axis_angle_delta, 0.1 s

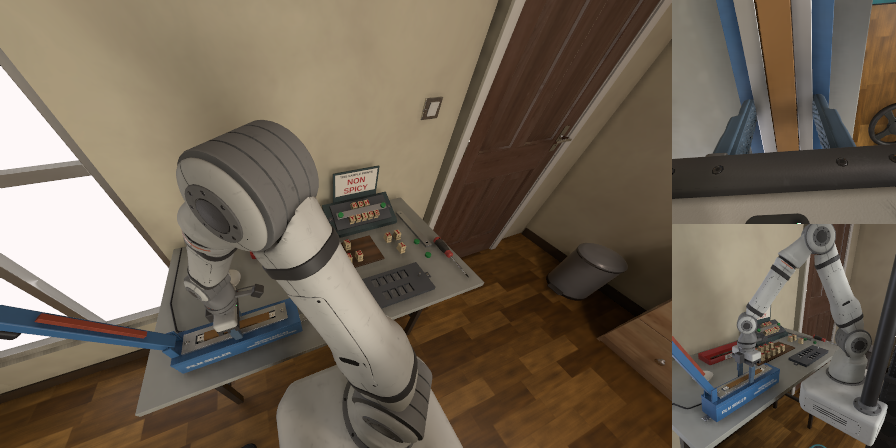R 355 295 87, 1 1 -100, -100 -2 -1, 51. Base. Camera 2 123 724, 70 -24 -67, -33 -94 0

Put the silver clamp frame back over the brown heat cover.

position: -0.1 -0.2 0.1; gripper: 4.2
base: 0.0 0.0 0.0
